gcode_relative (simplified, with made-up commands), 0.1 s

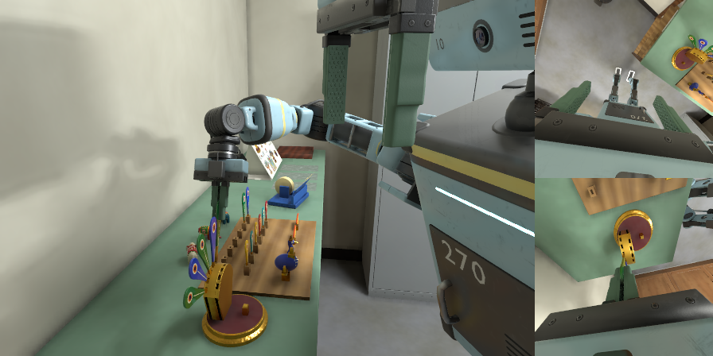R 468 -353 228, 13 34 -93, -93 37 1, 3. L 365 94 486, 0 0 -100, 0 -100 0, 110. Base. Camera 503 379 525, -18 -94 -28, -98 20 -1

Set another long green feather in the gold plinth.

T1 G91 G1 X0.2 Y0.7 Z-2.4 A0.0 B0.0 C0.0 S0.0
